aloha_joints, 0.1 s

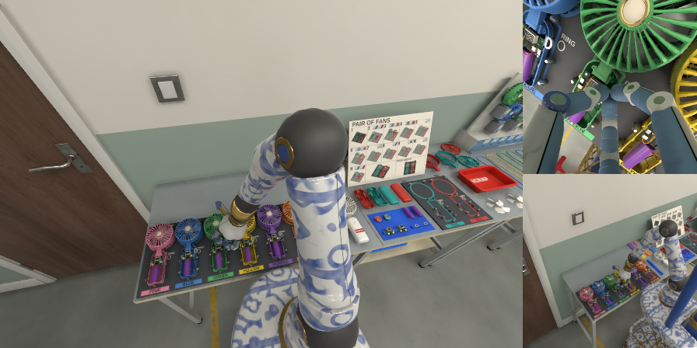R joints -5 23 14 136 48 21 62, 375 197 40, 0 38 -92, 2 -92 -38, 3, tips 0 -10 146, 9 5 146, -8 4 146. Torso joints 503. Base. Camera 41 135 730, 67 -14 -73, -20 -98 0
[-0.094, 0.396, 0.253, 2.366, 0.836, 0.366, 1.090, 0.02, 0.000, -0.010, 0.146, 0.009, 0.005, 0.146, -0.008, 0.004, 0.146, 0.503, 0.000, 0.000, 0.000]

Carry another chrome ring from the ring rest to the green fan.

[-0.094, 0.396, 0.254, 2.367, 0.838, 0.365, 1.089, 0.04, 0.000, -0.011, 0.147, 0.009, 0.006, 0.147, -0.010, 0.006, 0.147, 0.503, 0.000, 0.000, 0.000]
